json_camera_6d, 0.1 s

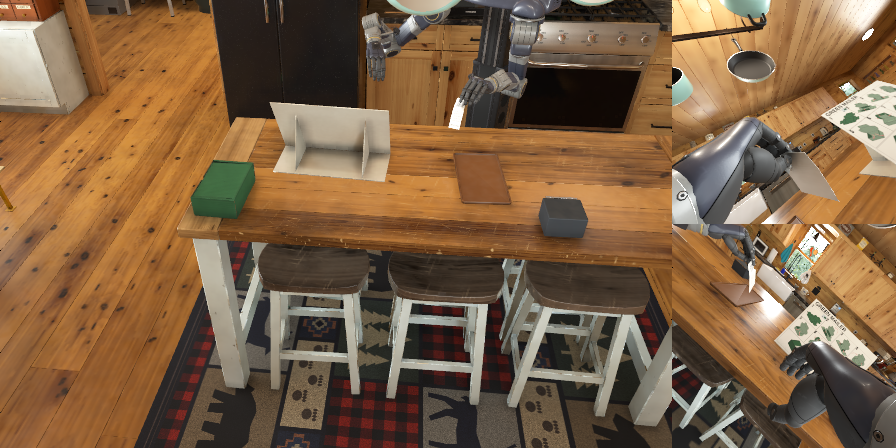R 184 -619 2380, 4 92 40, 9 39 -91, 52, tips 14 14 125, 21 80 126, 4 80 126, -13 81 122, -28 83 109. L 472 -452 2097, -58 79 -18, 35 44 82, 0, tips 17 -50 122, 22 -56 126, 5 -46 122, -12 -43 119, -28 -50 109. Base. Camera 1170, -2 -78 -62
{"right": {"position": [0.184, -0.619, 2.380], "rotation": [0.995, -0.070, 0.067, 0.089, 0.395, -0.915], "gripper": 0.052, "thumb": [0.014, 0.014, 0.125], "index": [0.021, 0.080, 0.126], "middle": [0.004, 0.080, 0.126], "ring": [-0.013, 0.081, 0.122], "little": [-0.028, 0.083, 0.109]}, "left": {"position": [0.472, -0.452, 2.097], "rotation": [-0.735, -0.415, 0.536, 0.351, 0.443, 0.825], "gripper": 0.000, "thumb": [0.017, -0.050, 0.122], "index": [0.022, -0.056, 0.126], "middle": [0.005, -0.046, 0.122], "ring": [-0.012, -0.043, 0.119], "little": [-0.028, -0.050, 0.109]}, "base": [0.000, 0.000, 0.000]}

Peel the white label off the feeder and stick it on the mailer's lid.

{"right": {"position": [0.184, -0.619, 2.380], "rotation": [0.995, -0.071, 0.066, 0.089, 0.395, -0.914], "gripper": 0.052, "thumb": [0.015, 0.013, 0.125], "index": [0.021, 0.081, 0.126], "middle": [0.004, 0.081, 0.126], "ring": [-0.013, 0.082, 0.122], "little": [-0.027, 0.084, 0.109]}, "left": {"position": [0.472, -0.452, 2.097], "rotation": [-0.730, -0.418, 0.540, 0.353, 0.446, 0.822], "gripper": 0.000, "thumb": [0.017, -0.070, 0.111], "index": [0.019, -0.029, 0.112], "middle": [0.005, -0.044, 0.121], "ring": [-0.012, -0.044, 0.120], "little": [-0.028, -0.049, 0.109]}, "base": [0.000, 0.000, 0.000]}
